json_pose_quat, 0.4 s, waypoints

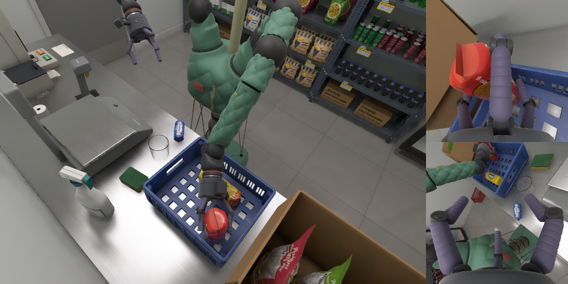R 456 -34 349, 29 79 -54, 85 -47 -22, 102. L 715 486 152, 74 62 -28, 62 -78 -7, 95. Camera 898 579 832, -51 -35 -79, -64 76 8
{"right": {"position": [0.456, -0.034, 0.349], "rotation": [0.323, -0.782, -0.400, -0.351], "gripper": 0.102}, "left": {"position": [0.715, 0.486, 0.152], "rotation": [0.226, -0.763, -0.244, -0.554], "gripper": 0.095}}

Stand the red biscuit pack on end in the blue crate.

{"right": {"rotation": [0.324, -0.782, -0.400, -0.352]}, "left": {"position": [0.723, 0.481, 0.144], "rotation": [0.229, -0.762, -0.243, -0.556], "gripper": 0.070}}
